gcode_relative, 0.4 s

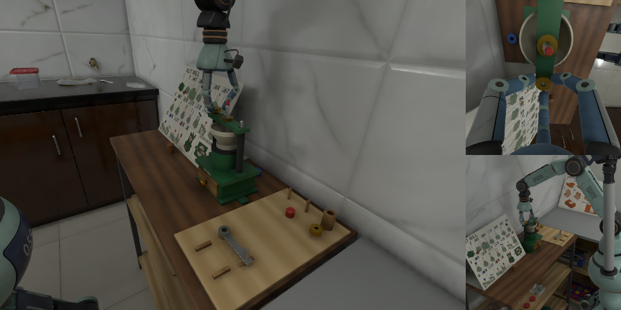R 512 59 223, 0 -3 -100, -90 44 -1, 31, tips 0 -24 147, 20 12 146, -20 12 147. Base. Camera 196 -485 394, 51 73 -45, 83 -55 4

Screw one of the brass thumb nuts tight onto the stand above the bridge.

G91 G1 X-0.2 Y-0.3 Z-2.3 A0.2 B0.5 C18.4 S9.9
M100 (thumb) 0.0 1.4 0.4
M100 (index) -1.1 -1.1 0.3
M100 (middle) 3.9 -3.4 0.0
